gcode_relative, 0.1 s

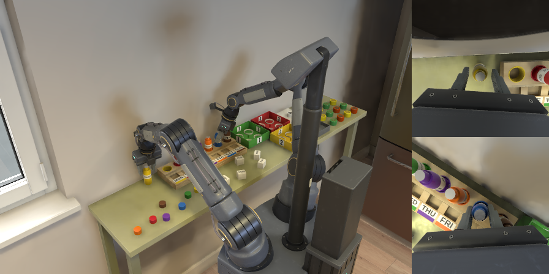R 562 -279 72, 33 19 -93, 49 -87 0, 32. L 631 103 70, 25 -7 -97, -26 -96 0, 49. Camera -459 908 1053, 58 -62 -53, -74 -67 -2

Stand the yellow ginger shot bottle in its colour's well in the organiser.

T1 G91 G1 X0.2 Y0.1 Z-0.8 A-0.1 B-0.1 C0.0 S41.6
T2 G91 G1 X-0.2 Y0.3 Z-4.8 A0.2 B-0.1 C0.2 S28.6
